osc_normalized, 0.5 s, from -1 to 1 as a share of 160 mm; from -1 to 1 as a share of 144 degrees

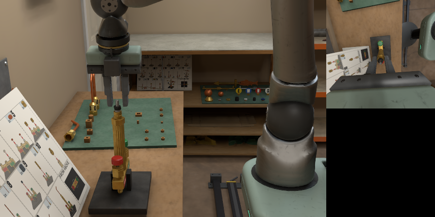R 443 95 240, 1 -14 -99, -100 -1 0, 23. Base. Camera 291 985 549, 5 -94 -35, -100 -5 -2

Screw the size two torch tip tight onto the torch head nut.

[0.210, -0.363, 0.155, 0.038, 0.002, 0.000, 0.58, 0.000, 0.000, 0.000]
